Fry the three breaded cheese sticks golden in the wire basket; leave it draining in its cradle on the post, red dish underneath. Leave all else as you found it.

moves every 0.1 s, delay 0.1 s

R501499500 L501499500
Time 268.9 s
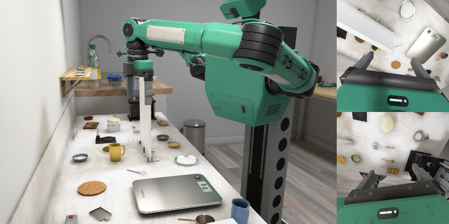C513 R463545594500600500444500583110e504478676 L475543472500600500555500417110e551498420

L502500496500497500500
R502499500 L502501491501492499460
L503502483502484499460
L503504475502476498460
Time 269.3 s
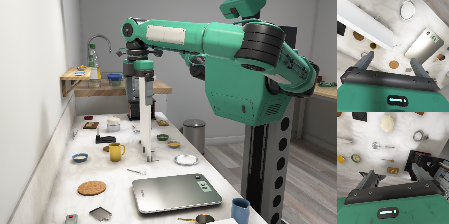C513 R463545594500600500444500583110e504478677 L475543470501600501562500421098e552498419

L504505469503471497460
L503506467503468497464
L503506465504466498500
L503506465504466499500
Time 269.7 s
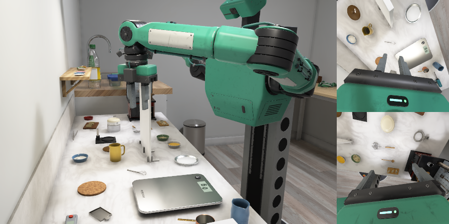C513 R463545594500600500444500583110e504478677 L477546457503600507589500455034e558500414

L503507464504465499500e520505485
L503508465505465499500e520504486
L502508465505465500500
L502509465504466501500
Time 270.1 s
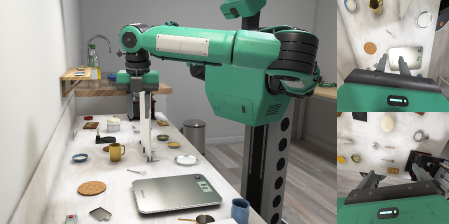C513 R463545594500600500444500583110e504478677 L478549442499599514600500505034e566502408

L502510466504466501500
L502510466504466502500
L501510465504466503500
L502511464504466503500
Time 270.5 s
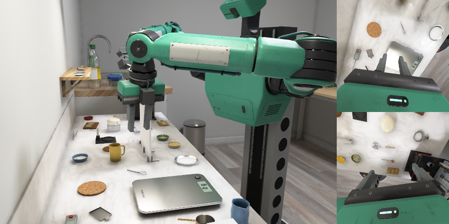C513 R463545594500600500444500583110e504478677 L479554428489598517585500553034e576506403

L502512464504465503500e520504491
L501512464503465503500
L501511464502466504500
L501511464502465505500
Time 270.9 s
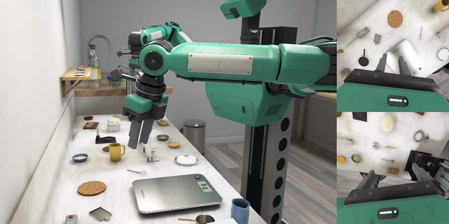C513 R463545594500600500444500583110e504479677 L480559412477596513548500588034e585508399

L502511463501465505500
L502511463501465505500
L502511463500466505500
L502512462499465504500
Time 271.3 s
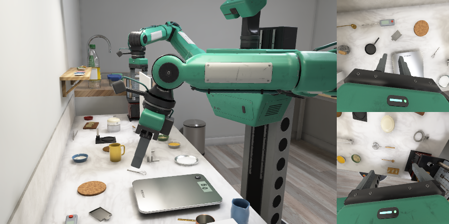C513 R463545594500600500444500583110e504478677 L481564397466594500499500600034e592510397

L502511462499465504500e501498500
L503510462499465505500
L504510461498466505500
L504511462497466504500
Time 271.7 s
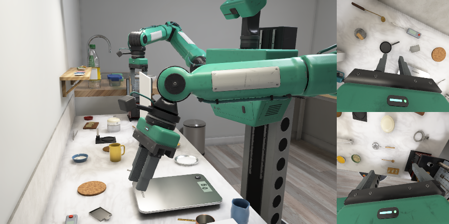C513 R463545594500600500444500583110e504478677 L483570380465592481450500587034e595510397

L504511462496465503500
L504511463496465503500
L505510465496467503500
L505509467496469503500
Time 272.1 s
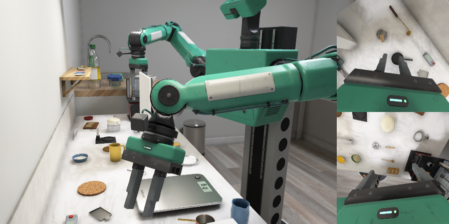C513 R463545594500600500444500583110e504478677 L485575364477589461415500552034e590512397

L505506474497476502500e481501506
L504505482498483501500
L503501491498490500500
L502501497499496500500
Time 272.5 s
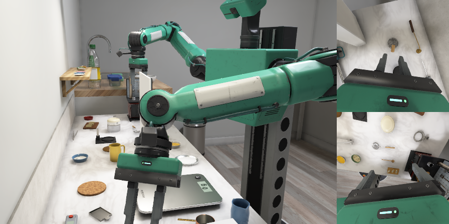C513 R463545594500600500444500583110e504478677 L487578354489587452403500523034e584512399

hold
hold
R501499500
hold
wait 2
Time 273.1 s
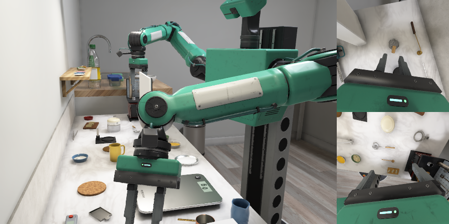C513 R463545594500600500444500583110e504478677 L487578354490587451402500521034e583513399

hold
L502498501
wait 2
L501499500
hold
L500499499500500500489
L499500495500501500500
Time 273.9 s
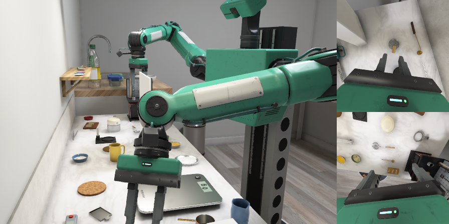C513 R463545594500600500444500583110e504478677 L487578354490587451402500521034e583512399

L498502491500502500500
L497507489
L497512489
L498515490
